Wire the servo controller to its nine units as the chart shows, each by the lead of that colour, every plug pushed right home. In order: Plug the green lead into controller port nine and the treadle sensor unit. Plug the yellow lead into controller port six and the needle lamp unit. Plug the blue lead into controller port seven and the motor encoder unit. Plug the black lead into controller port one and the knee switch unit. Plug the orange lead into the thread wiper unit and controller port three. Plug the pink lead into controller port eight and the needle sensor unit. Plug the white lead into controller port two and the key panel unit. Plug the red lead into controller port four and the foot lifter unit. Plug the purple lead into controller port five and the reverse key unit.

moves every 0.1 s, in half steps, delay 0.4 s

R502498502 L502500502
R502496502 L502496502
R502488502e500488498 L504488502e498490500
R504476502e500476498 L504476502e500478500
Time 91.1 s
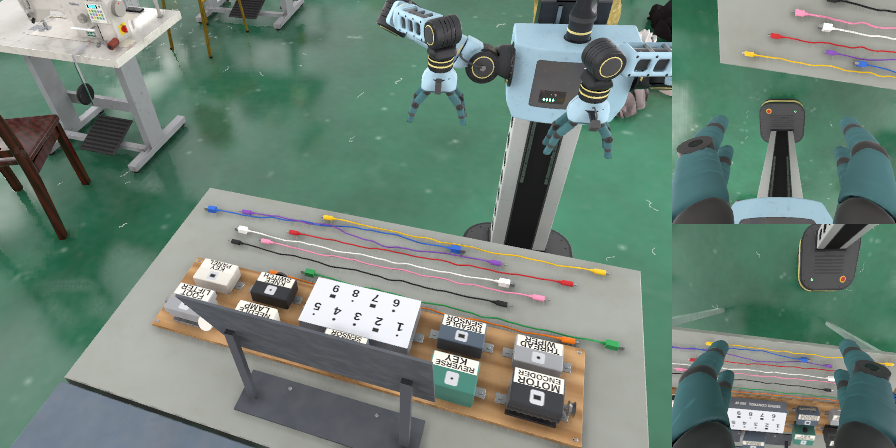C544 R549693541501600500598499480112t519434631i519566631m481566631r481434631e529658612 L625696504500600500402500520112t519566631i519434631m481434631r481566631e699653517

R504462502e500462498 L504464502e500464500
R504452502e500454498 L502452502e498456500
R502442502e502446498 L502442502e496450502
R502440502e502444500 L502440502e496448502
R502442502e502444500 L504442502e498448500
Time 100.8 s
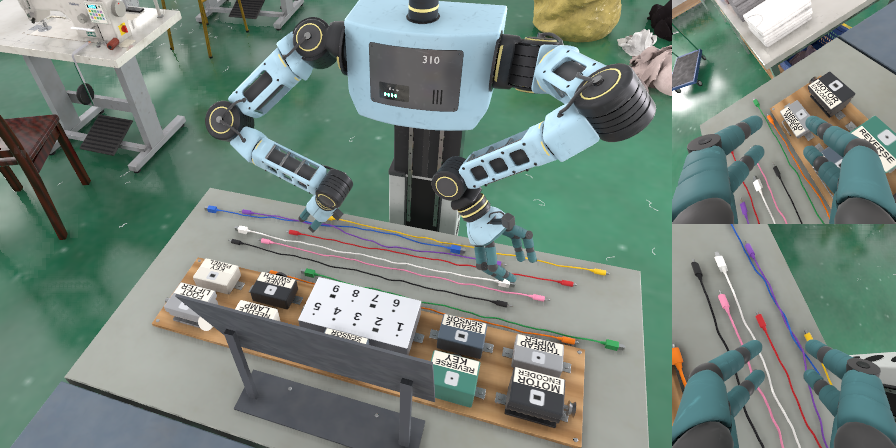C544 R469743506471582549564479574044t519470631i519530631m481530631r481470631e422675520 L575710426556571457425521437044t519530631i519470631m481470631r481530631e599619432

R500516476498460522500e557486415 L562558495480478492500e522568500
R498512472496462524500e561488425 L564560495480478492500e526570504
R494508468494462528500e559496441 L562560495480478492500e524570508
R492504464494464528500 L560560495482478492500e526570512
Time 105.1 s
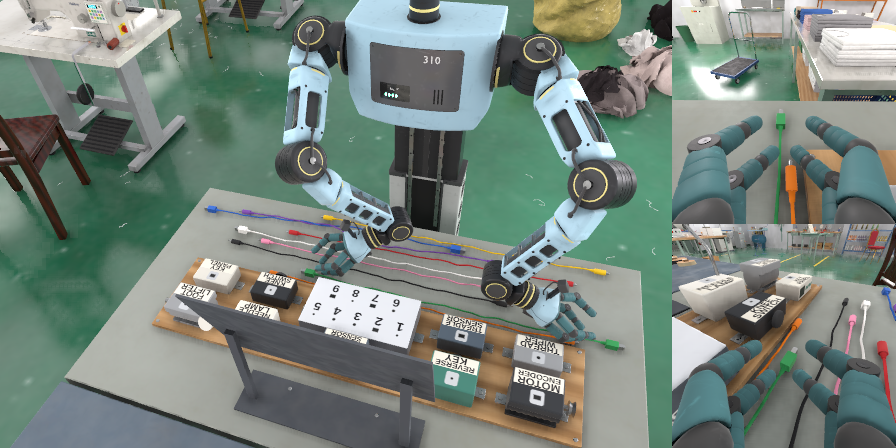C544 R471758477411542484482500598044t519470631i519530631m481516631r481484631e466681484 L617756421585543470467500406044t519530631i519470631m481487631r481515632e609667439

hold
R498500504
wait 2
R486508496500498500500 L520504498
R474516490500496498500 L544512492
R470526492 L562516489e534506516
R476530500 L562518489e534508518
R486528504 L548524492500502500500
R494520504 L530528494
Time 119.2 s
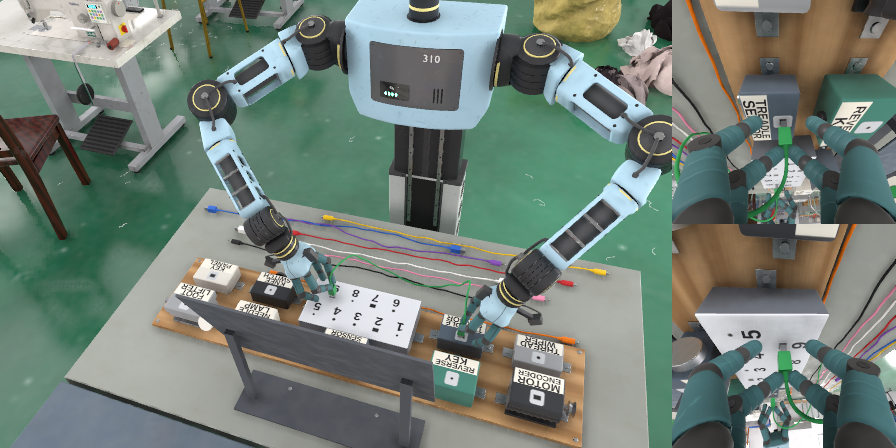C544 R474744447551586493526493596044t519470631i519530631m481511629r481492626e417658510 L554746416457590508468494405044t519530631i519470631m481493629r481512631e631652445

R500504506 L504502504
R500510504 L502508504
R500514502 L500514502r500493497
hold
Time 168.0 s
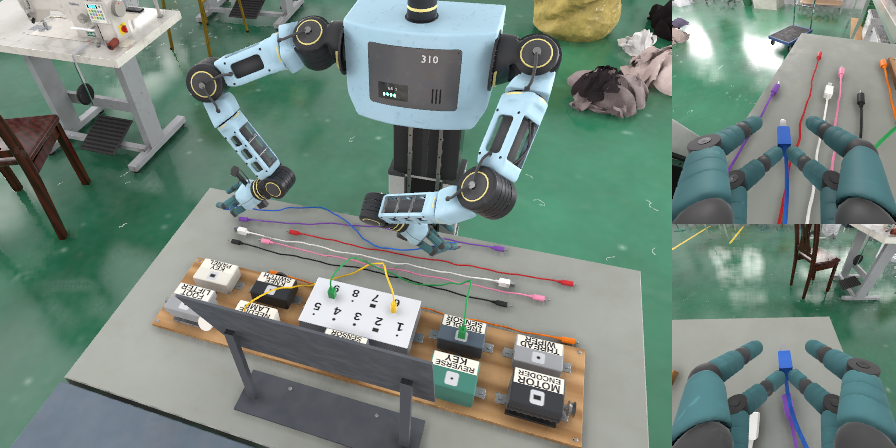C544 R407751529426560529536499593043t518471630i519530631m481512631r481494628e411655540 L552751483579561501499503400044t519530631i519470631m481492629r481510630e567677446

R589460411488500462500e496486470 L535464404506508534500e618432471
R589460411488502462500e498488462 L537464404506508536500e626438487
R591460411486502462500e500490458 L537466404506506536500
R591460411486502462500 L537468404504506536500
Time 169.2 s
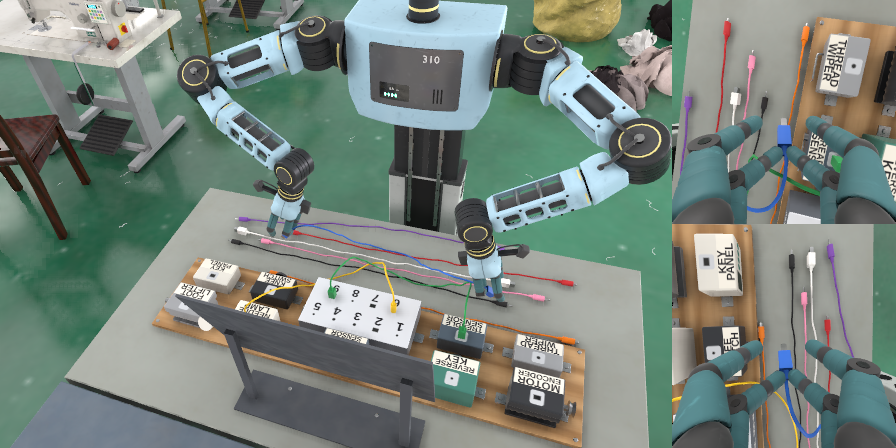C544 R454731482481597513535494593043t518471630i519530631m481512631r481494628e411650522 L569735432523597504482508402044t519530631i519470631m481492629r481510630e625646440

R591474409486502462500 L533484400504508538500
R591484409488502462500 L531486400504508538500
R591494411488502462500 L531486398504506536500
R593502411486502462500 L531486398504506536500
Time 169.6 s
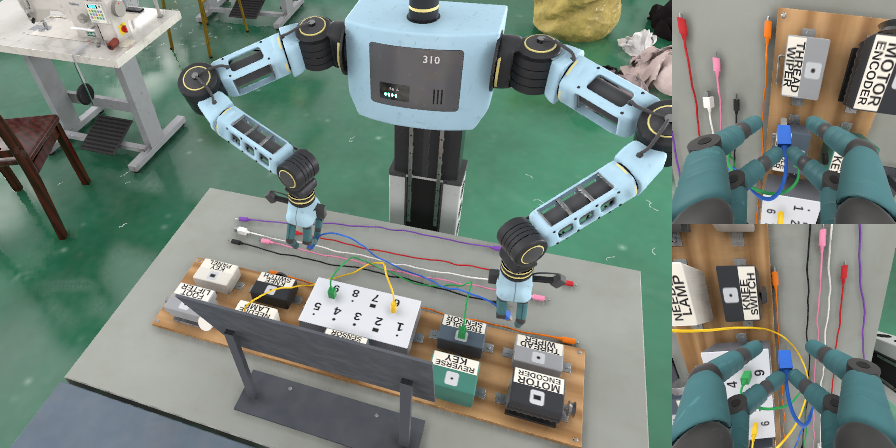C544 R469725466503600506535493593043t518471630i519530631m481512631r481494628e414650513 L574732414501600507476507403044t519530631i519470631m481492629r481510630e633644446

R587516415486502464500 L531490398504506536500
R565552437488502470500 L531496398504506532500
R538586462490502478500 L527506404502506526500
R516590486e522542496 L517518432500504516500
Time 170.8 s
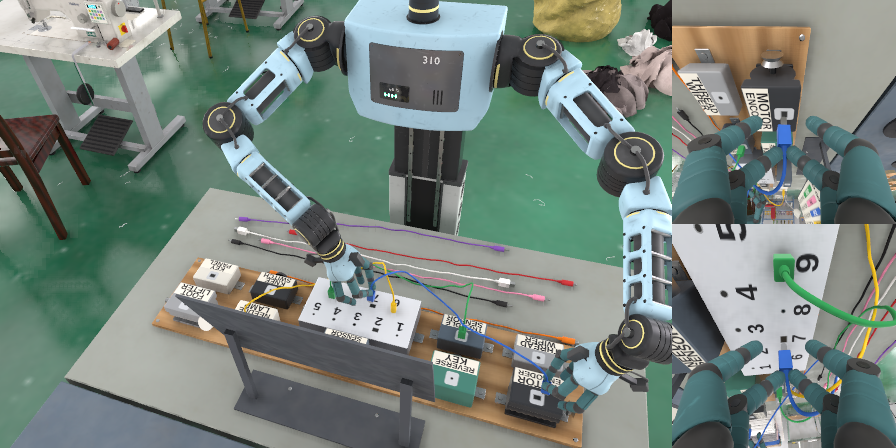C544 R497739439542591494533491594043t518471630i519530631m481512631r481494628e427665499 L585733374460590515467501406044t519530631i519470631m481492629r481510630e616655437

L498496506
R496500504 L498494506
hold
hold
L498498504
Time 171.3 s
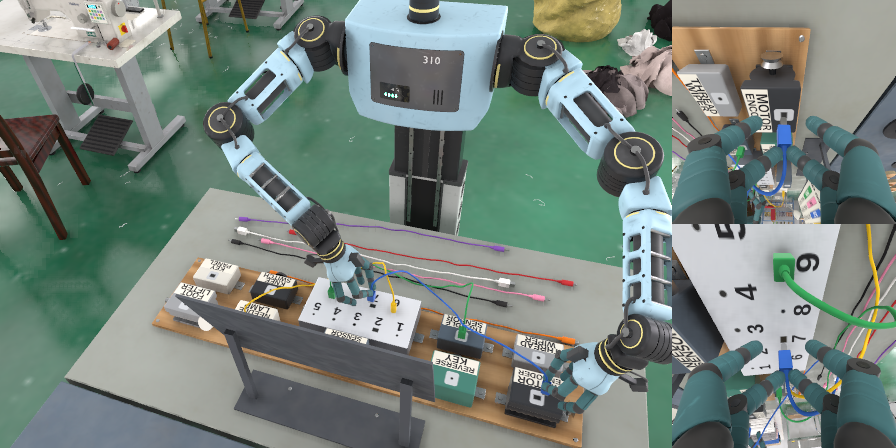C544 R497739439542590494533491594043t518471630i519530631m481512631r481494628e427665499 L585734374460591515467501406044t519530631i519470631m481492629r481510630e617654437

hold
L498498504
R502502502498500498500 L496504506500496506500
R506514502496496494500 L494520508498488516500
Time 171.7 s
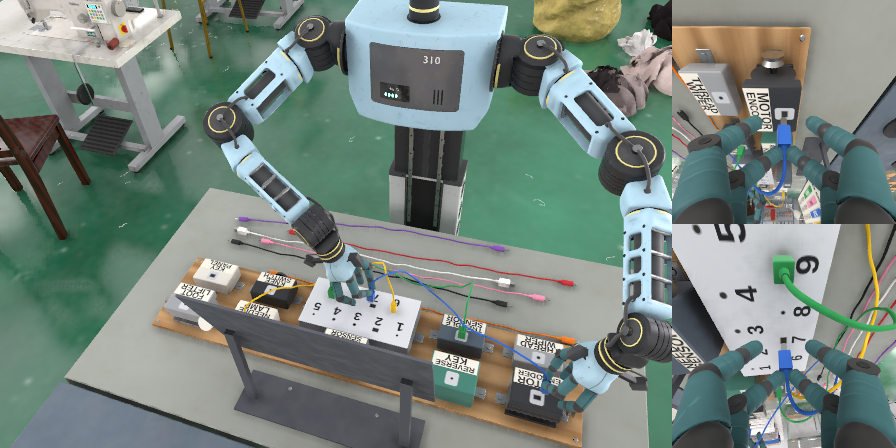C544 R497739439542590494533491594043t518471630i519530631m481512631r481494628e427665499 L584733374460591515467501406044t519530631i519470631m481492629r481510630e617654437

R506520502494496492500 L494528510498484520500
R504522504 L498528508498488514500
R502518504 L500520506
R500516502 L500516504
R498514502 L498512504
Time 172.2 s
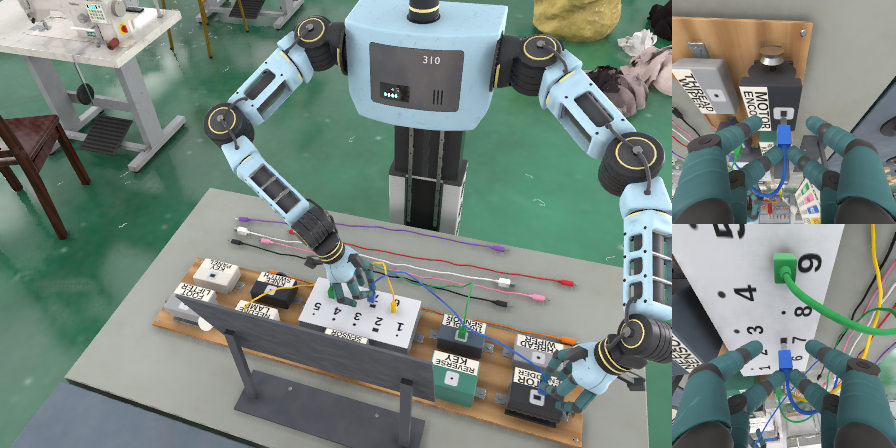C544 R498741439545589493531492595043t518471630i519530631m481512631r481494628e427666499 L583736375453588512472498404044t519530631i519470631m481492629r481510630e618656438

L498508504
R500506504500498500500
hold
hold
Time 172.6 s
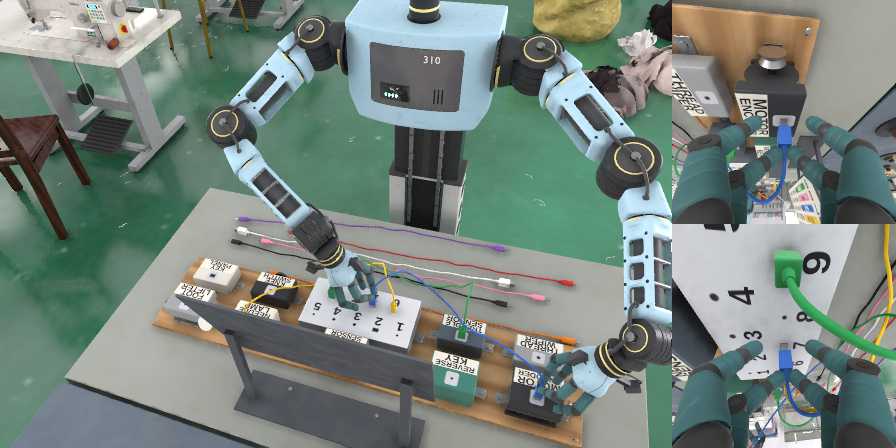C544 R498744439546588492531493595043t518471630i519530631m481512631r481494628e428668500 L583739375451586510474497403044t519530631i519470631m481492629r481510630e617659439

hold
R500510502 L500512504
R498518502 L500518504
R498526502 L500528504
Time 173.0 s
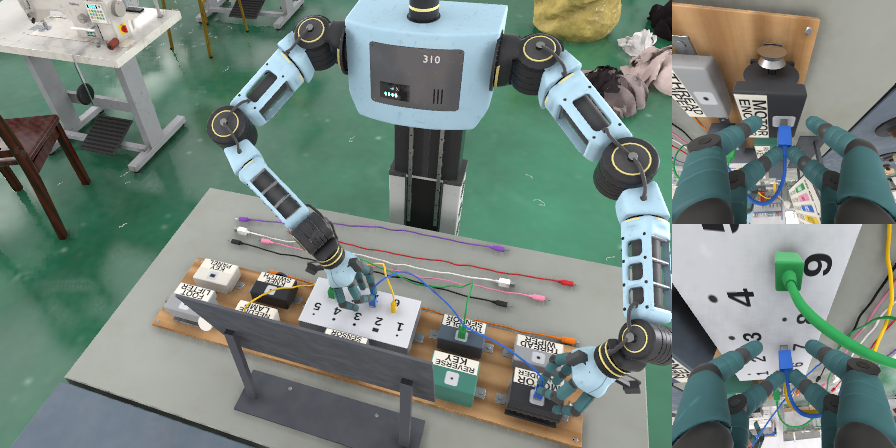C544 R498744439546588492530493595043t518471630i519530631m481512631r481494628e428668500 L583739375450586510474496403044t519530631i519470631m481492628r481510630e617659439

R498532502 L500530504
R500528500 L500530502500500498500
R500524502
R500522502
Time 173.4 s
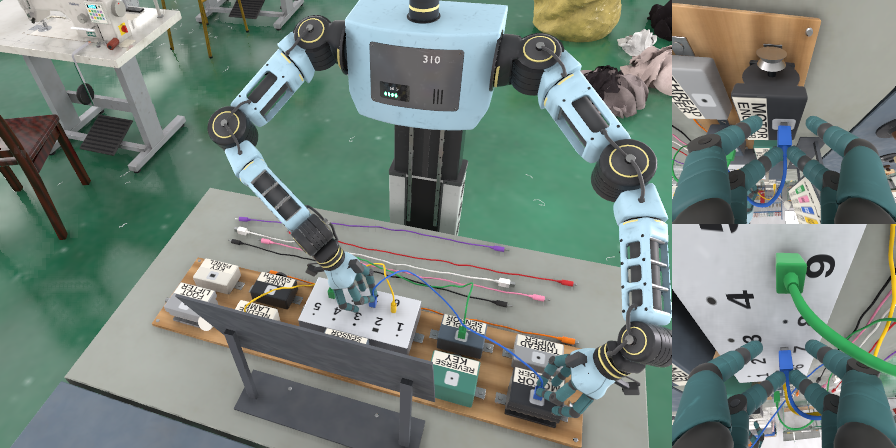C544 R498746439547588492530493595043t518471630i519530631m481512631r481494628e429669500 L583741375450586510474496403044t519530631i519470631m481492628r481510630e615660438

R500520502 L498518500
R500512502 L498508500
R500502502 L498500500
L500498502
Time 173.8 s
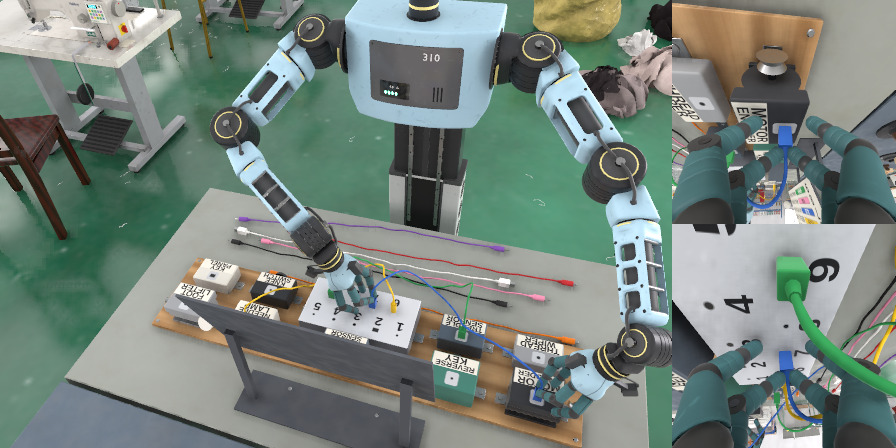C544 R498747439548588491530493595043t518471630i519530631m481512630r481494627e429670500 L583742376449586509475496403044t519530631i519470631m481493628r481511629e612662438

R500502502
R500502502
hold
hold
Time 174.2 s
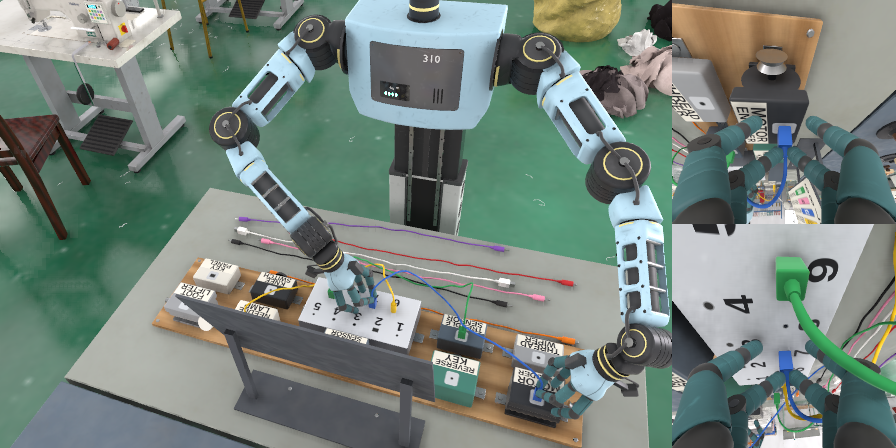C544 R498747439547588492530492595043t518471630i519530631m481512630r481494627e429669500 L583742375450586510474496403044t519530631i519470631m481492628r481510630e615661438

Lm500493500r500503500
Lm500493499r500504500
Lm500493498r500505500
Lm500496499
Lm500500501r500501500
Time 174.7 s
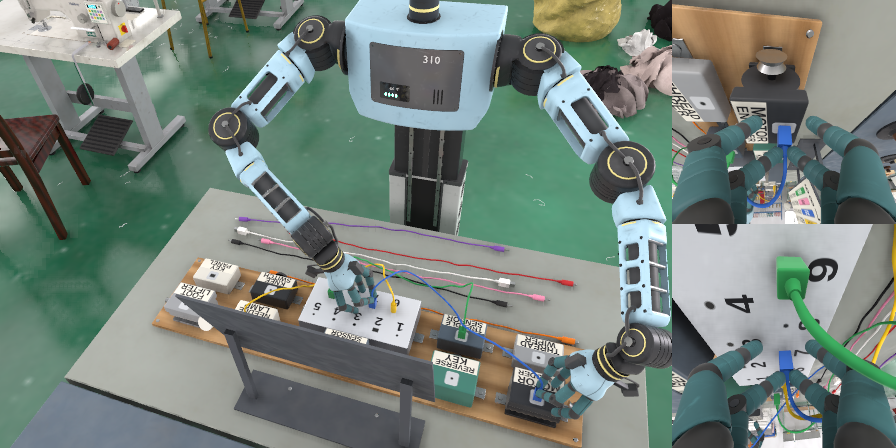C544 R498747439546588492530492595043t518471630i519530631m481512630r481494627e429669500 L583742375450586510474496403044t519530631i519470631m481492628r481510630e616661439

L498498502m500502501r500498500
Lm500503502
Lm500502502r500498501
hold
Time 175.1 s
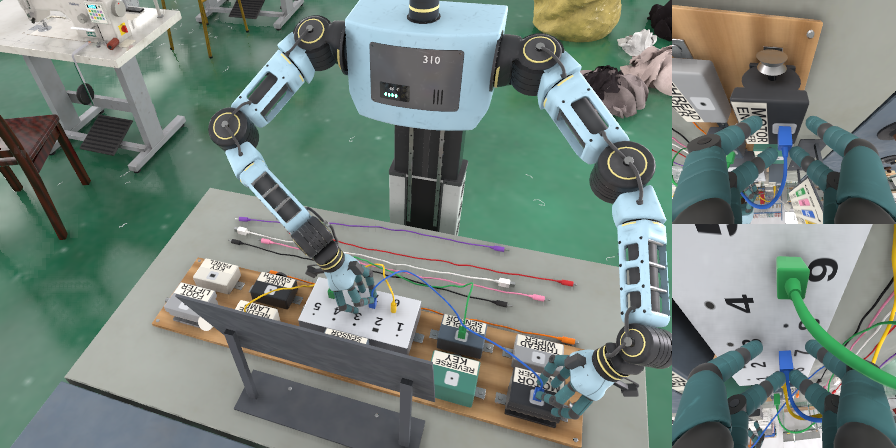C544 R498747439546588492530492595043t518471630i519530631m481512630r481494627e429669500 L584742375451586510474496403044t519530631i519470631m481485627r481515630e616661439

Lr500498501
Lr500497500
Lr500497500
Lr500496499
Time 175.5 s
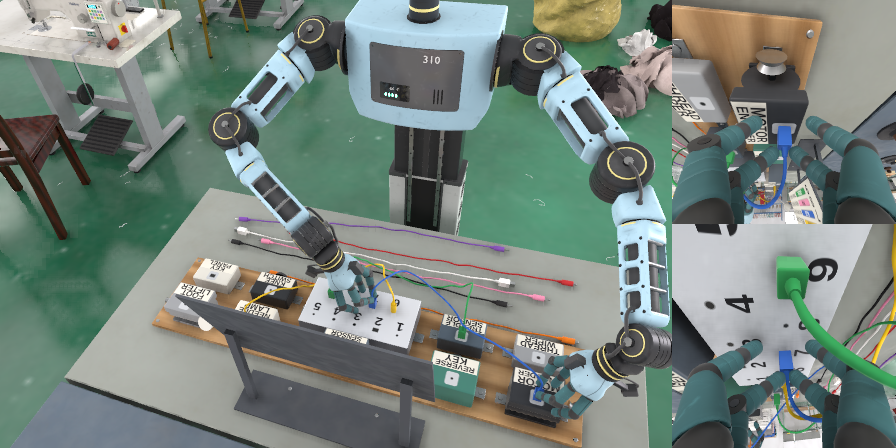C544 R498747439546588492530492595043t518471630i519530631m481512630r481494627e429669500 L583742375450586510474496403044t519530631i519470631m481488630r481513631e615661439

Rm500500501r500496501 Lr500496498
Rr500489502
Rm500500502r500489501 Lr500497497
Rr500489501 Lr500498498
Rr500499500 Lr500499498
Rm500499501r500503500 Lr500500499
Rr500505500 Lr500500501
Rm500499500 Lr500501502
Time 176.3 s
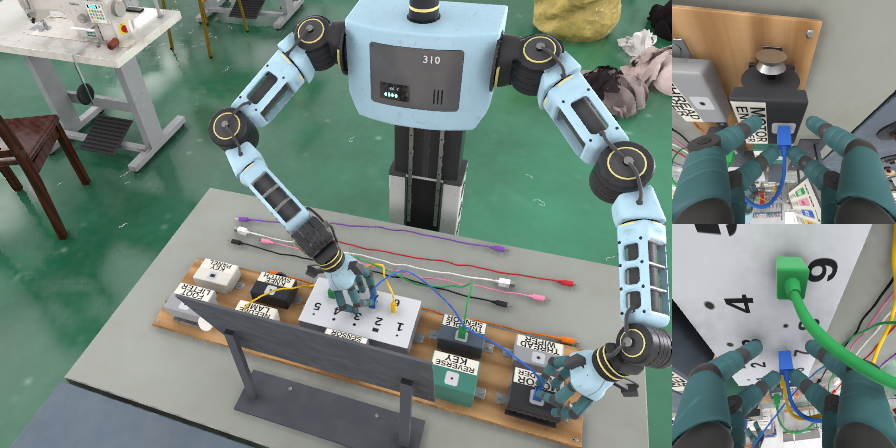C544 R498747439546588493530492595043t518471630i519530631m481513631r481486629e429669500 L583742375450586510474496403044t519530631i519470631m481487630r481511630e615661439

Rm500499499 Lr500499502
Rm500499498 Lr500499502
Rm500499498 Lr500499502
Rm500499498
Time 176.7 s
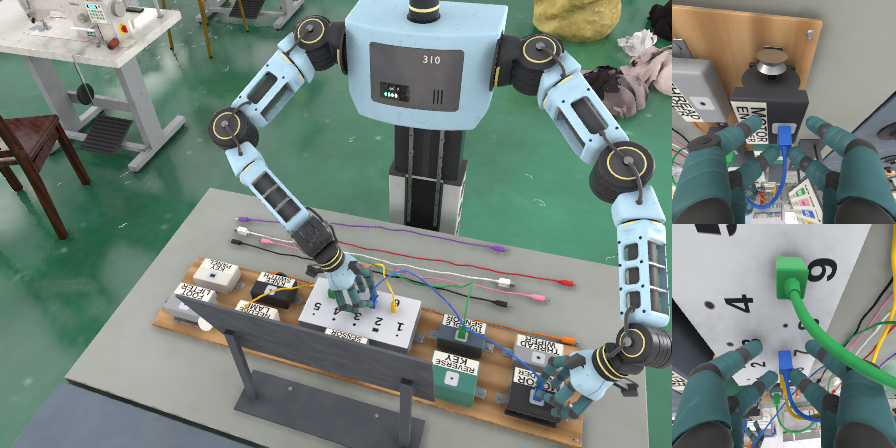C544 R498746439546588493530492595043t518471630i519530631m481512632r481486629e429669500 L583742375451586510474496403044t519530631i519470631m481488630r481512629e615661439

Rm500499499 Lr500501500
Rm500499500 Lr500502499
R498496502m500498502 L500498504r500503498
R490478502500500502500m500497502 L508478502500500498500r500504498
R480454504500500506500m500495502 L520452500498500496500r500504498
R468422508504500514500m500495501 L528422500494500486500r500501499
R460404516506500524500m500496499 L532406506492502474500m500500501r500498501e562426517
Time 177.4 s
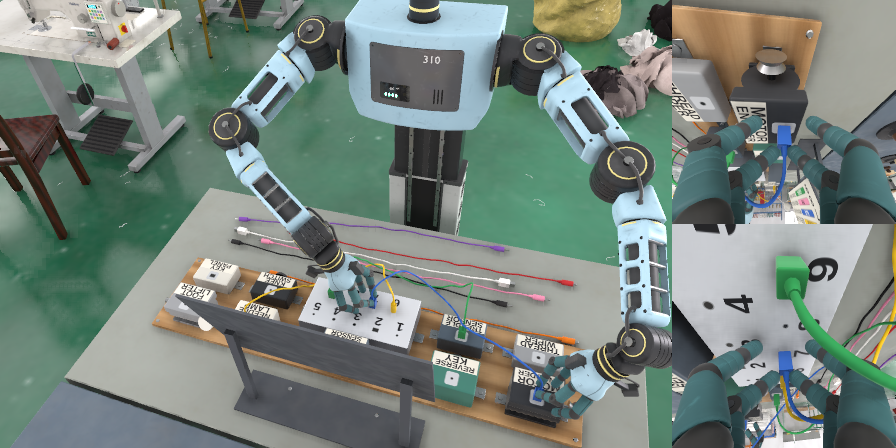C544 R498747439546588493530492595043t518471630i519530631m481513630r481488629e429669500 L583742375450586510474496403044t519530631i519470631m481488630r481512631e616661439

R452412528510498534500m500501499r500500501 L522414522488502464500e562426521
R444434543512496540500m500503499r500500502 L508434542488502460500e554436525
R433460555512496544500 L489460564488502458500r500499501
R429476565512498544500 L479480578488502456500
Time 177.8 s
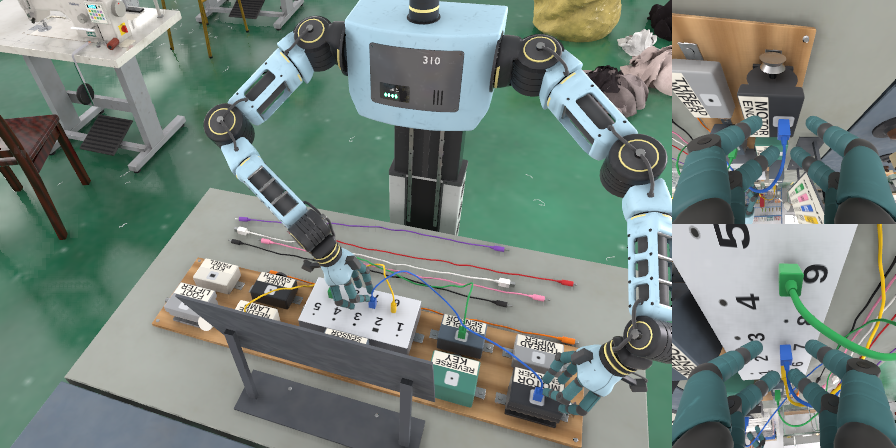C544 R494738439542591493530493595043t518471630i519530631m481510633r481488629e424663501 L587734375455589508474496404044t519530631i519470631m481488630r481515629e625652441

R427488571514498546500e484466510 L473494586486502456500
R427492573514498546500 L469506588486504456500
R427496571514496546500 L469516588486504456500
R427502569514496546500 L469524586486504456500
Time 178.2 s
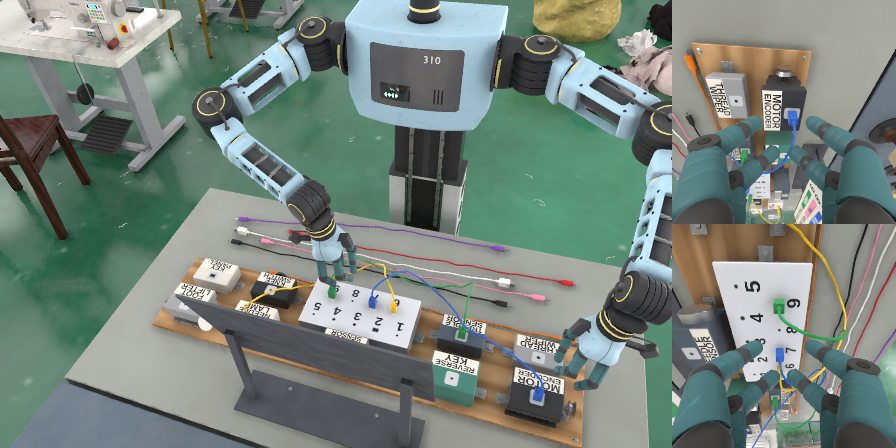C544 R484728447519598499530495595043t518471630i519530631m481512631r481488631e420655502 L589723382478598502472495404044t519530631i519470631m481487631r481513631e634642446

R429514569514498546500 L471528586486502456500
R431524567514498546500 L471530586486502456500
R435534567514498546500 L469530584486502456500
R435536567514496546500 L469530584486502456500
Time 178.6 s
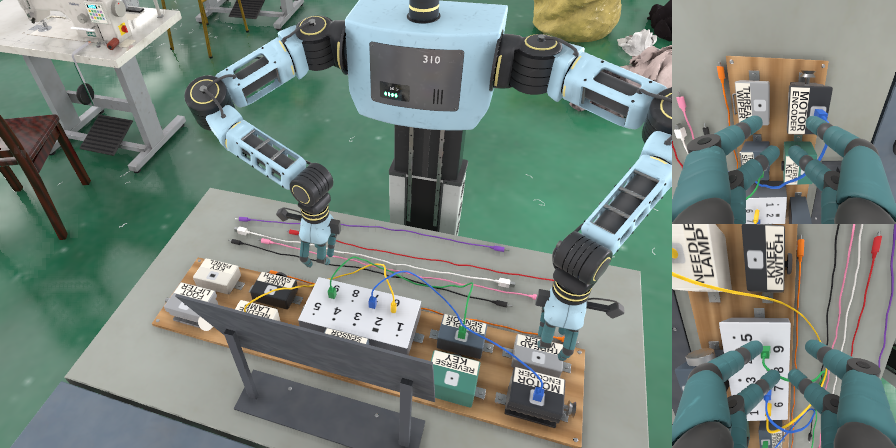C544 R471727459493600506530497595043t518471630i519530631m481512631r481488631e418651504 L585725397505600493469495405044t519530631i519470631m481488631r481513631e635641447

R437538567512496546500 L469532584486502456500e409528447
R437540567512498546500e510520490 L469532586486502456500
R437540567512498546500 L469534586486502456500
R437540565512498546500 L469534586486502456500
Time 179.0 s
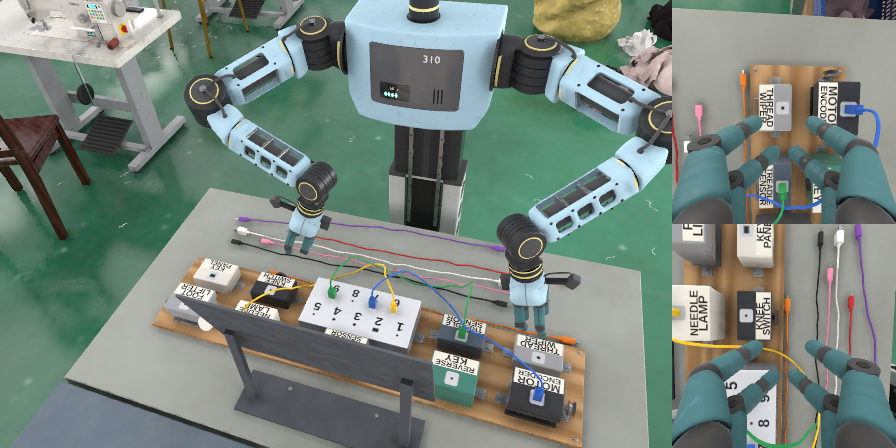C544 R460730469470594512530497595043t518471630i519530631m481512631r481488631e418652505 L581729409527595485467495406044t519530631i519470631m481488631r481513631e630643443

R437540565512496546500 L471538584486502456500
R437542565512496546500 L471540582486502456500
R437542567512496546500 L471546580486502456500
R437544567512498544500 L471552580488502458500e372584533
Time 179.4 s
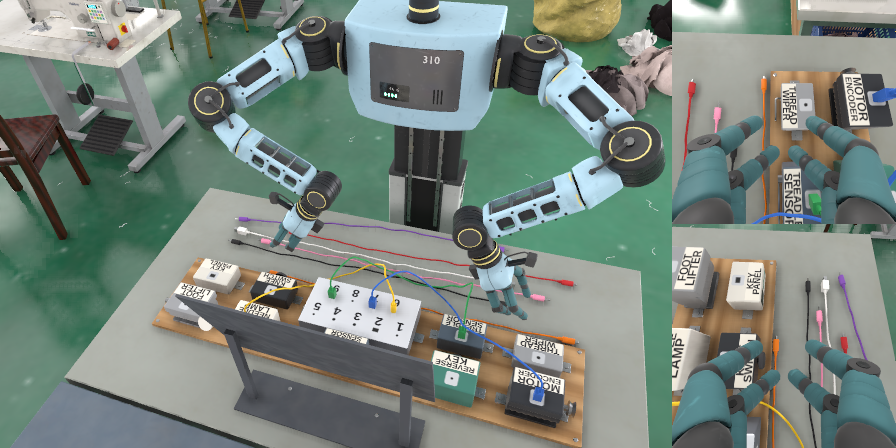C544 R447738482443580518529499596043t518471630i519530631m481512631r481488631e420656504 L576735425554581476464496407044t519530631i519470631m481488631r481513631e608651433

R433550571512498542500 L471564584488502460500e371584551
R431556571510498536500 L471572582488502464500e385586569
R445554559506498524500 L477566566492502476500e419574569
R464546540502498512500 L488554544496502488500e453552554
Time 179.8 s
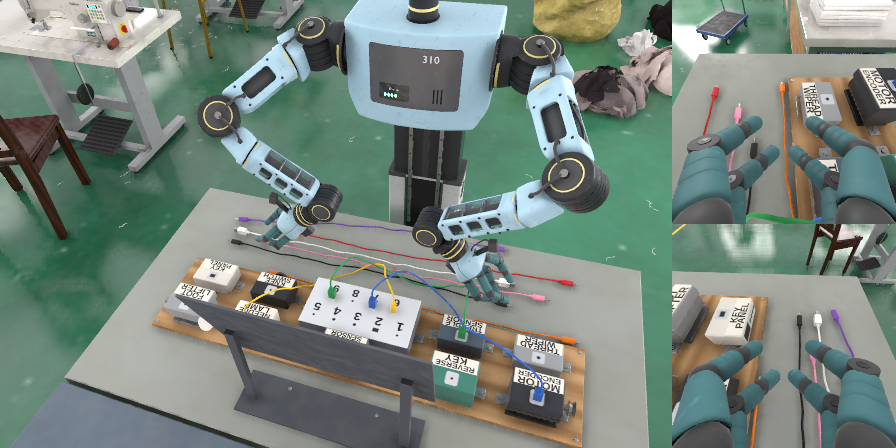C544 R436744492426563522528500596043t518471630i519530631m481512631r481488631e422662503 L572741437571563469462498407044t519530631i519470631m481488631r481513631e591662434

R484528520 L496534522
hold
R502502502500500500500
L502500500500500502500
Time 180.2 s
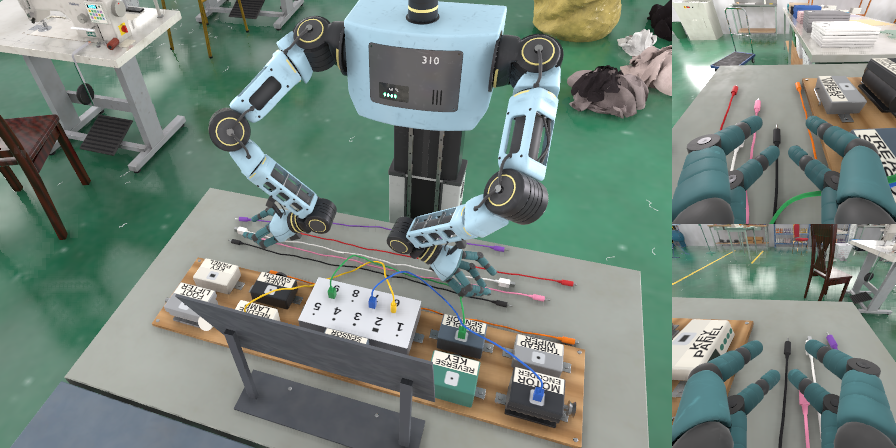C544 R424754504413543524527500596043t518471630i519530631m481512631r481488631e426671505 L567754452584542465461500408044t519530631i519470631m481488631r481513631e570679447

hold
hold
hold
L504500500
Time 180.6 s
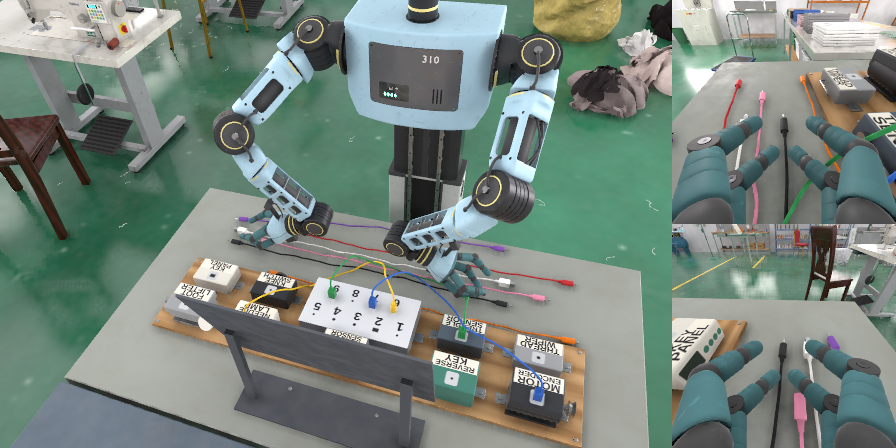C544 R422757506413542524527500596043t518471630i519530631m481512631r481488631e427672505 L566757453584542464461501408044t519530631i519470631m481488631r481513631e569681448

R506498500 L506502500
L506502500
hold
hold
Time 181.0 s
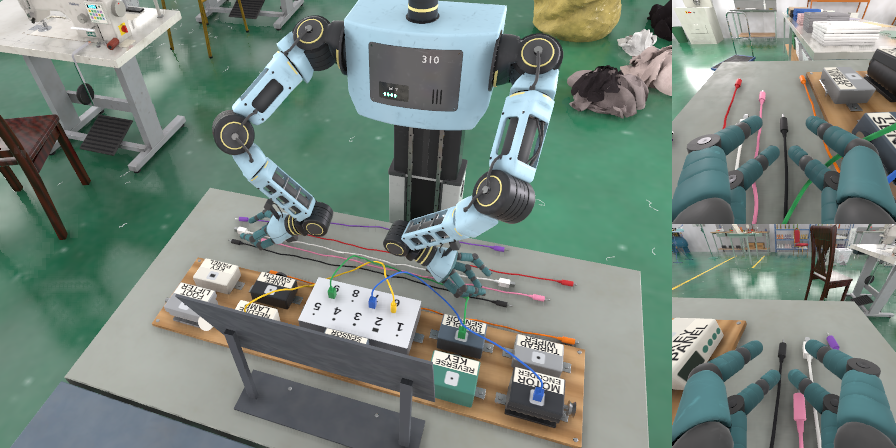C544 R422757506413542524527500596043t518471630i519530631m481512631r481488631e427672505 L566757454583542464461500408044t519530631i519470631m481488631r481513631e569680448

hold
R464508506500510500500 L534508486500492500500
R432518509500518500500 L562516473500486500500
R432528511500516500500 L564526473500486502500
R458530510 L542530482
